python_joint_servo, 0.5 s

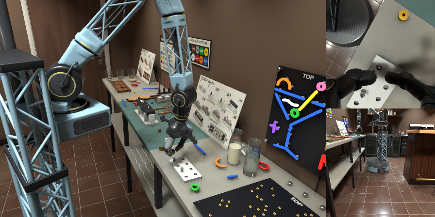R joints 29 39 -9 133 41 19 -84, 421 -228 965, -1 16 -99, 99 14 1, 13, tips 0 -19 158, 30 124 157, 0 17 160, -30 123 158. Torso joints 682. Base. Camera -242 -886 1554, 62 69 -37, 74 -67 0
arm.servo_j([0.499, 0.672, -0.155, 2.325, 0.712, 0.330, -1.462])
arm.gripper.move(0.013)
arm.move_thumb(0.000, -0.019, 0.158)
arm.move_index(0.030, 0.124, 0.157)
arm.move_middle(0.000, 0.017, 0.160)
arm.move_ring(-0.030, 0.123, 0.158)
torso.move(0.682)
base.move(0.000, 0.000, 0.000)

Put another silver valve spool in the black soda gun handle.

arm.servo_j([0.527, 0.703, -0.126, 2.319, 0.726, 0.296, -1.480])
arm.move_thumb(0.000, -0.020, 0.158)
arm.move_index(0.030, 0.125, 0.157)
arm.move_ring(-0.030, 0.125, 0.157)
